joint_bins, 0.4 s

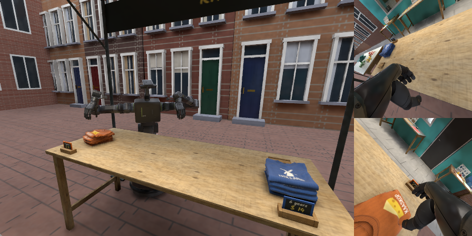R joints 136 96 -88 116 79 -98 37, 371 -495 234, 0 0 -100, 92 -39 0, 77, tips 15 1 124, 21 93 126, 4 93 125, -13 93 122, -27 94 107. L joints 112 66 -74 122 78 -92 57, 460 271 213, 0 0 -100, -100 -6 0, 46, tips 15 -16 124, 21 -78 125, 4 -78 125, -13 -78 122, -27 -80 110. Torso joints 184. Base. Camera 1907 -73 545, -95 21 -22, 22 98 0

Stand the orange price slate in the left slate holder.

118 100 132 147 138 131 163 232 128 124 128 128 132 128 128 132 128 128 132 128 128 131 126 128 128 128 128 128 128 128 154 128 132 128 128 124 128 128 124 128 128 124 128 128 123 128 128 128 128 128
